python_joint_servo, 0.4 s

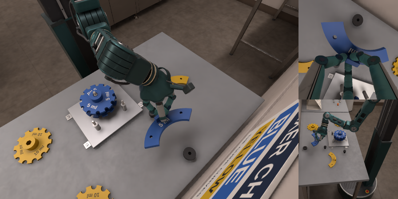R joints 15 12 100 43 -100 84, 508 -25 120, 31 -2 -95, -5 -100 0, 9, tips 0 -12 150, 11 7 151, -11 7 151. Torso joints 825. Base. Camera 663 -193 575, -42 32 -85, 65 76 -3
arm.servo_j([0.254, 0.218, 1.737, 0.759, -1.746, 1.472])
arm.gripper.move(0.009)
arm.move_thumb(0.000, -0.012, 0.150)
arm.move_index(0.011, 0.007, 0.151)
arm.move_middle(-0.011, 0.007, 0.151)
torso.move(0.825)
base.move(0.000, 0.000, 0.000)

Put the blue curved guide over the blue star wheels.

arm.servo_j([0.302, 0.028, 2.131, 0.694, -1.812, 0.894])
arm.gripper.move(0.028)
arm.move_thumb(0.000, 0.014, 0.134)
arm.move_index(-0.023, -0.013, 0.121)
arm.move_middle(0.023, -0.013, 0.121)
